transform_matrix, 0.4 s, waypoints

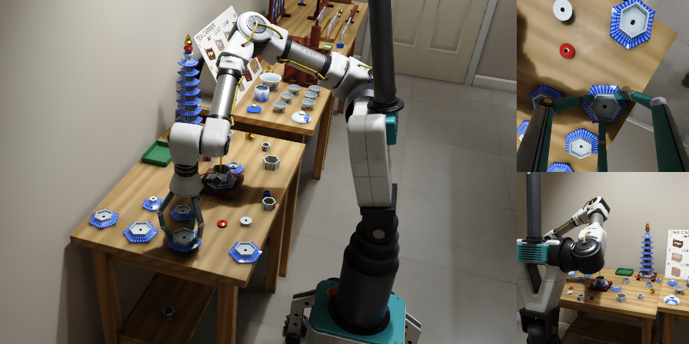R 503 211 37, 0 1 -100, 10 99 1, 53, tips 0 -26 198, 29 15 199, -35 19 200. Base. Camera 96 1237 979, 18 -81 -55, -97 -25 6
matrix: -0.995 0.102 0.004 0.503 0.103 0.995 0.006 0.211 -0.004 0.007 -1.000 0.037; gripper: 0.053; thumb: 0.000 -0.026 0.198; index: 0.029 0.015 0.199; middle: -0.035 0.019 0.200
base: 0.000 0.000 0.000

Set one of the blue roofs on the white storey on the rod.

matrix: -0.996 -0.090 0.001 0.503 -0.090 0.996 0.005 0.144 -0.001 0.005 -1.000 0.189; gripper: 0.038; thumb: 0.000 -0.020 0.197; index: 0.017 0.010 0.196; middle: -0.023 0.013 0.198
